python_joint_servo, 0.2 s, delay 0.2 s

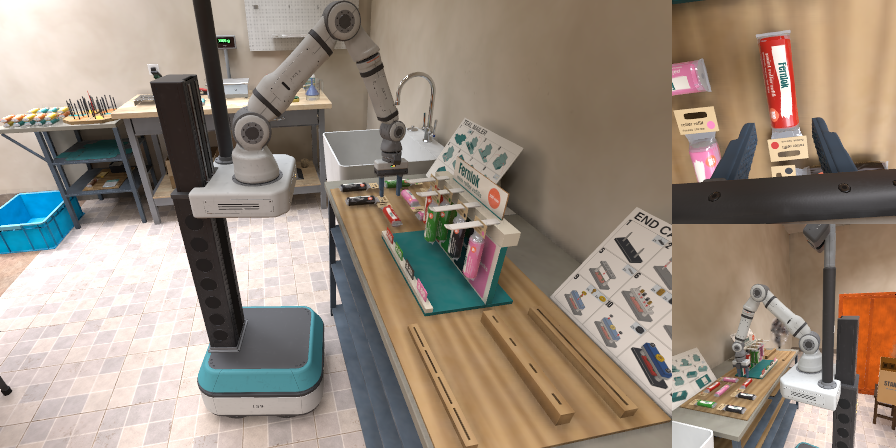R joints -12 39 118 -15 24 -73, 515 76 914, 1 -10 -99, -99 -16 0, 51. Torso joints 606. Base. Camera 316 -1125 1491, 0 86 -51, 100 -1 -1
arm.servo_j([-0.216, 0.686, 2.052, -0.254, 0.424, -1.279])
arm.gripper.move(0.051)
torso.move(0.606)
base.move(0.000, 0.000, 0.000)

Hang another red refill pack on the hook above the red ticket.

arm.servo_j([-0.207, 0.743, 2.040, -0.284, 0.377, -1.281])
